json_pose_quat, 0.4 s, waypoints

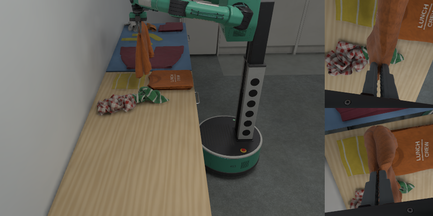R 706 -161 1244, -1 1 -100, -100 0 1, 3. L 707 74 1243, 0 0 -100, -100 0 0, 6. Base. Camera 492 1949 1896, 3 -82 -57, -100 -2 -3
{"right": {"position": [0.706, -0.161, 1.244], "rotation": [0.001, -0.706, 0.708, 0.005], "gripper": 0.003}, "left": {"position": [0.707, 0.074, 1.243], "rotation": [0.001, 0.706, -0.708, 0.002], "gripper": 0.006}, "base": [0.000, 0.000, 0.000]}

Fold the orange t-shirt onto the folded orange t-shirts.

{"right": {"position": [0.741, -0.159, 1.221], "rotation": [0.003, -0.706, 0.708, 0.004], "gripper": 0.000}, "left": {"position": [0.743, 0.077, 1.221], "rotation": [0.000, 0.707, -0.708, 0.003], "gripper": 0.007}}
